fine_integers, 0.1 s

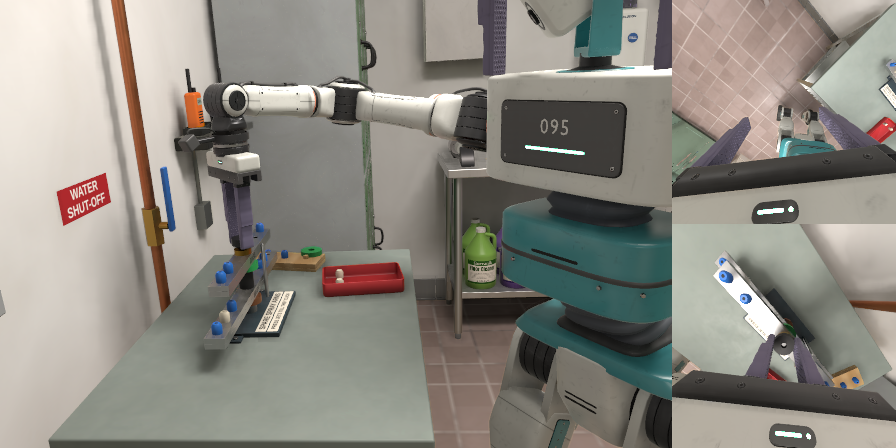R 467 -446 158, 0 0 -100, 11 -99 0, 35. L 382 205 456, 0 -1 -100, 29 -96 0, 128. Base. Camera 787 524 459, -46 -85 -27, -87 49 -6
46748,-44552,15763,31323,1798,6,3471,38204,20515,45566,31026,4629,-53,12800,0,0,0

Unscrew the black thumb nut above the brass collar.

46598,-44422,15763,31331,1668,0,4971,38143,20558,45546,31018,4630,-42,12800,-3,2,2
